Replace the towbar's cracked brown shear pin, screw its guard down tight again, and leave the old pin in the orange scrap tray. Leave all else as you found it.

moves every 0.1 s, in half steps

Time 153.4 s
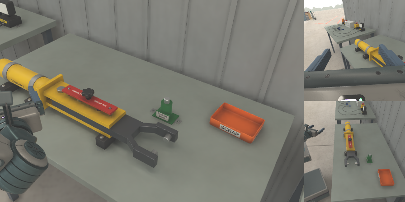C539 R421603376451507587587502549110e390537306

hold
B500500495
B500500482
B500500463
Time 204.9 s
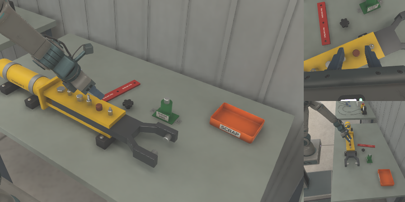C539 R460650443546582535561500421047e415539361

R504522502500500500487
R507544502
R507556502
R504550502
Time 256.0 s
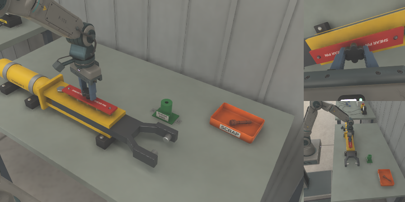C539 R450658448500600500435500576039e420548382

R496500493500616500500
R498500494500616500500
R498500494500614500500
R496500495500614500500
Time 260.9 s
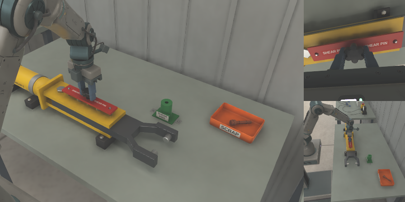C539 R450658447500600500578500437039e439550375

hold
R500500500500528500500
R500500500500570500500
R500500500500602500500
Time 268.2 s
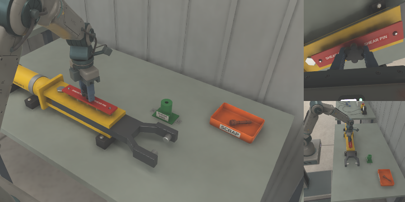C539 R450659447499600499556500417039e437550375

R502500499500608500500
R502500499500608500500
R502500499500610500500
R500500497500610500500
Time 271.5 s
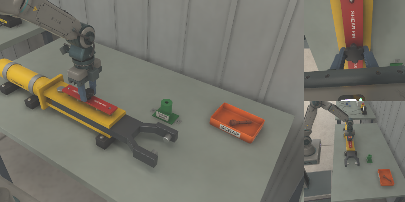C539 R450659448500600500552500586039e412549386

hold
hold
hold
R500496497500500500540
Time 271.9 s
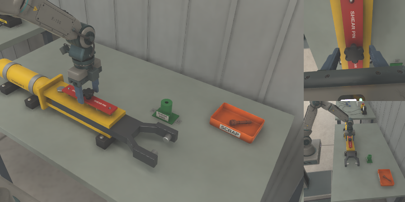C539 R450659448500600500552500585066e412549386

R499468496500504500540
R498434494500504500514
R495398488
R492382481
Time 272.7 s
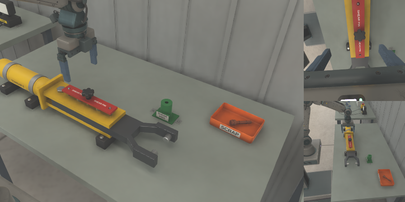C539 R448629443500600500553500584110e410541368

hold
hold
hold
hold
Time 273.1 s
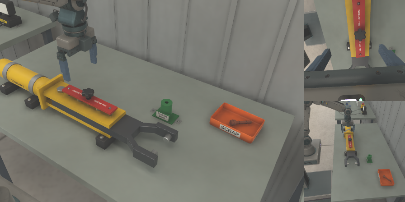C539 R448629443500600500553500585110e410541368

hold
hold
hold
hold
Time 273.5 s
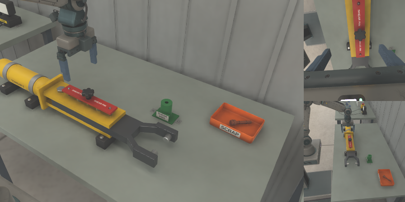C539 R448629443500600500553500585110e410541368

done
